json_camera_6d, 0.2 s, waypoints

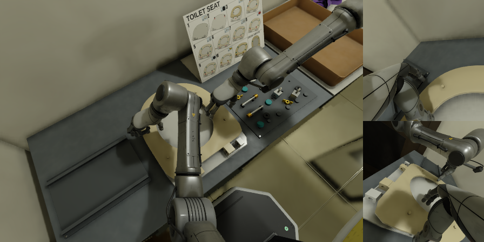R 162 -42 747, 5 48 87, -91 38 -15, 84, tips 10 1 134, 26 100 136, 7 101 136, -11 44 71. L -132 33 723, 5 48 87, 98 -21 6, 83, tips 10 -1 134, 25 -101 135, 7 -101 136, -11 -43 71. Base. Camera 711, -4 -46 -89
{"right": {"position": [0.162, -0.042, 0.747], "rotation": [0.403, 0.790, -0.462, -0.913, 0.377, -0.153], "gripper": 0.084, "thumb": [0.010, 0.001, 0.134], "index": [0.026, 0.100, 0.136], "middle": [0.007, 0.101, 0.136], "ring": [-0.011, 0.044, 0.071]}, "left": {"position": [-0.132, 0.033, 0.723], "rotation": [-0.211, -0.851, 0.481, 0.976, -0.208, 0.060], "gripper": 0.083, "thumb": [0.010, -0.001, 0.134], "index": [0.025, -0.101, 0.135], "middle": [0.007, -0.101, 0.136], "ring": [-0.011, -0.043, 0.071]}, "base": [0.000, 0.000, 0.000]}

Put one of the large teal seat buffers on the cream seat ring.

{"right": {"position": [0.160, -0.041, 0.747], "rotation": [0.403, 0.790, -0.462, -0.913, 0.377, -0.152], "gripper": 0.084, "thumb": [0.010, 0.000, 0.134], "index": [0.026, 0.100, 0.136], "middle": [0.007, 0.101, 0.136], "ring": [-0.011, 0.044, 0.071]}, "left": {"position": [-0.133, 0.034, 0.723], "rotation": [-0.211, -0.851, 0.481, 0.976, -0.208, 0.060], "gripper": 0.084, "thumb": [0.010, -0.001, 0.134], "index": [0.025, -0.101, 0.135], "middle": [0.007, -0.101, 0.136], "ring": [-0.011, -0.044, 0.071]}, "base": [0.000, 0.000, 0.000]}
